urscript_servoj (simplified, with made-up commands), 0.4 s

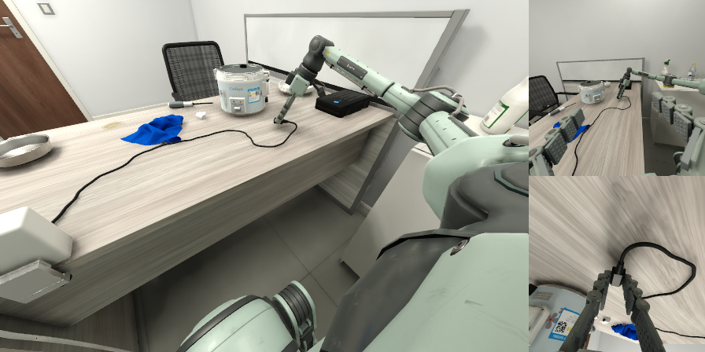R joints 68 66 -49 72 -90 85 144, 642 -474 46, 35 27 -90, -62 78 0, 23. L joints 46 39 -2 111 -68 74 -15, 516 124 316, 22 -97 -7, -96 -23 16, 116. Torso joints 215. Camera 137 -48 332, 61 -42 -67, -57 -82 0
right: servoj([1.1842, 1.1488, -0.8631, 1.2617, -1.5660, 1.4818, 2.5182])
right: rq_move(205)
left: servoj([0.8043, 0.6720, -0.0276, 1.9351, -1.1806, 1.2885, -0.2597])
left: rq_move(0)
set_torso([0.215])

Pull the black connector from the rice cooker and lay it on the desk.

right: servoj([1.1875, 1.1207, -0.8860, 1.3618, -1.6702, 1.4241, 2.8322])
right: rq_move(255)
